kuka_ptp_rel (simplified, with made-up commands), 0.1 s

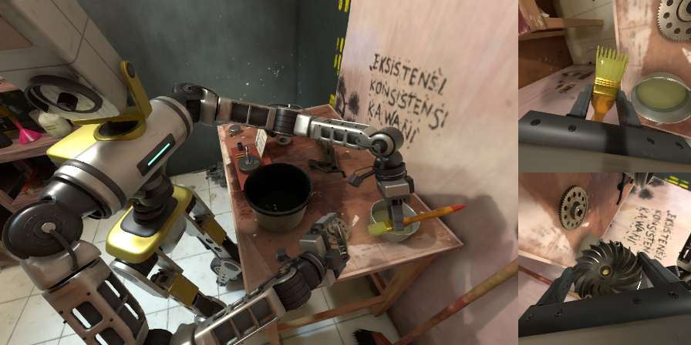R joints 35 20 -46 90 -105 38 -164, 517 61 923, 37 87 -32, -43 47 77, 106. L joints 69 23 -54 58 -109 73 -145, 648 135 944, 33 -38 -86, -10 89 -43, 40. Torso joints 419. Base. Camera 479 -292 1474, -30 66 -69, 94 33 -9

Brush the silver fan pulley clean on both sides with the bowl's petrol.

R: GRIP(95.9)
L: PTP_REL {A1 0.07, A2 0.81, A3 -1.85, A4 -0.87, A5 -3.56, A6 -3.84, A7 -3.23}
L: GRIP(29.7)
